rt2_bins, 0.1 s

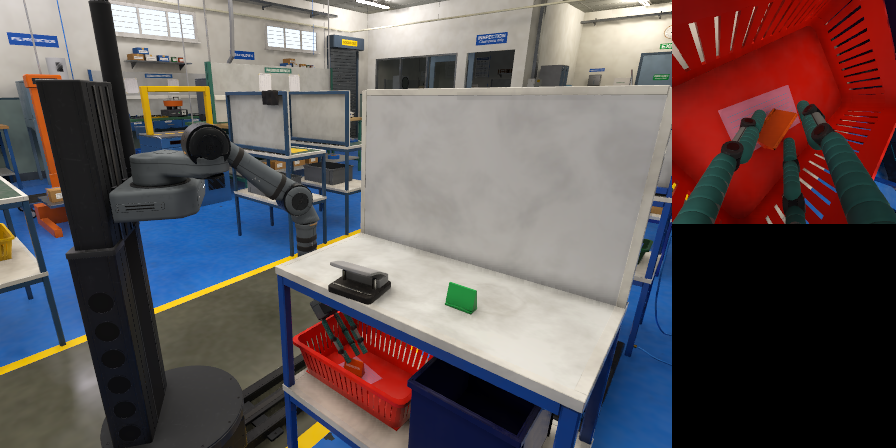R 569 -167 68, 38 -54 -75, 61 -46 65, 49. Base. Camera 291 -1136 814, 21 93 -32, 97 -22 -1

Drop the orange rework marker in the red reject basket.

0 127 131 135 126 126 128 158 128 128 128
